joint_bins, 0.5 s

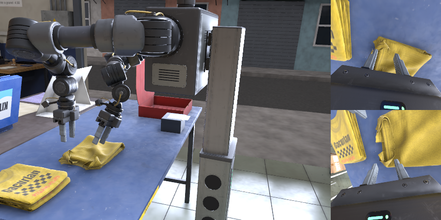R joints 70 -14 -104 105 -74 -46 25, 334 148 901, 29 35 -89, 5 -93 -35, 46. L joints 89 18 -117 102 -66 -7 -4, 474 158 899, 0 4 -100, 5 -100 -4, 46. Torso joints 826. Base. Camera -223 999 1331, 31 -91 -28, -94 -33 4

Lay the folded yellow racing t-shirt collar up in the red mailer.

147 125 111 143 127 137 154 94 127 118 131 125 127 128 136 92 127 128 128 128
